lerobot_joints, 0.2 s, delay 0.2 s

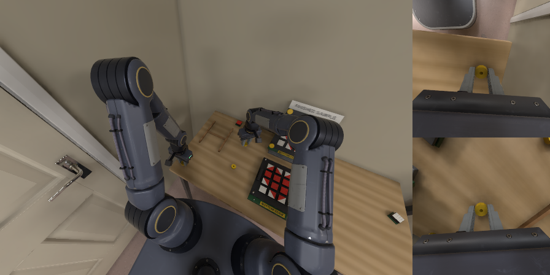R joints -21 67 -3 66 -20 55 -5, 575 -8 850, 0 -1 -100, -61 79 -1, 24. L joints -6 31 -25 130 -23 18 -1, 330 275 851, -1 0 -100, 13 99 0, 24. Torso joints 541. Base. Camera 44 29 1546, 56 22 -80, 37 -93 0
{"right_j1.pos": -20.5, "right_j2.pos": 67.3, "right_j3.pos": -2.8, "right_j4.pos": 65.6, "right_j5.pos": -20.4, "right_j6.pos": 55.4, "right_j7.pos": -5.3, "right_grip.pos": 22, "left_j1.pos": -5.9, "left_j2.pos": 30.5, "left_j3.pos": -24.8, "left_j4.pos": 129.5, "left_j5.pos": -22.7, "left_j6.pos": 18.4, "left_j7.pos": -1.2, "left_grip.pos": 22, "t1.pos": 540.7, "forward.pos": 0.0, "left.pos": 0.0, "turn_left.pos": 0.0}

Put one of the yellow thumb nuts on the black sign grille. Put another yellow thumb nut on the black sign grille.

{"right_j1.pos": -13.5, "right_j2.pos": 55.2, "right_j3.pos": 2.0, "right_j4.pos": 76.7, "right_j5.pos": -25.9, "right_j6.pos": 56.4, "right_j7.pos": -30.2, "right_grip.pos": 13, "left_j1.pos": -30.1, "left_j2.pos": 26.5, "left_j3.pos": -30.9, "left_j4.pos": 131.7, "left_j5.pos": -14.7, "left_j6.pos": 26.7, "left_j7.pos": 29.4, "left_grip.pos": 13, "t1.pos": 540.6, "forward.pos": 0.0, "left.pos": 0.0, "turn_left.pos": 0.0}
